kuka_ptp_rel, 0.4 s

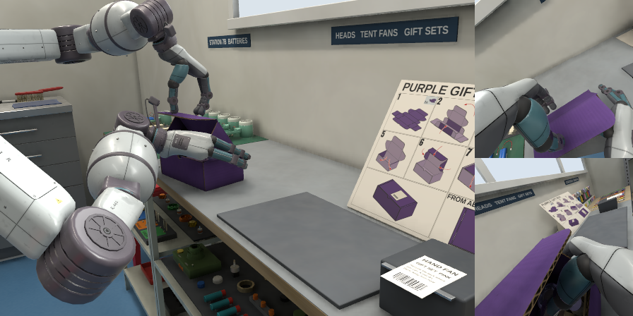R joints 67 30 -59 118 -19 -96 143, 764 -77 74, 81 29 -52, 35 -94 3, 115, tips 22 -10 153, 30 126 155, 6 126 154. L joints 119 34 -82 110 65 -94 82, 716 29 197, -19 -3 -98, -97 -17 19, 60, tips 21 -18 153, 30 -99 155, 6 -98 155. Torso joints 392. Base. Camera 283 -1086 368, 44 86 -26, 88 -47 -6

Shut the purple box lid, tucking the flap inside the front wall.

R: PTP_REL {A1 -0.16, A2 -0.05, A3 -0.09, A4 0.51, A5 -0.71, A6 -0.13, A7 0.24}
R: GRIP(111.3)
R: SET_index({index_x 0.1, index_y -2.4, index_z -0.1})
R: SET_middle({middle_x -0.1, middle_y -3.6, middle_z 0.0})
L: PTP_REL {A1 0.02, A2 0.02, A3 0.01, A4 0.06, A5 0.01, A6 -0.02, A7 0.04}
L: GRIP(60.4)
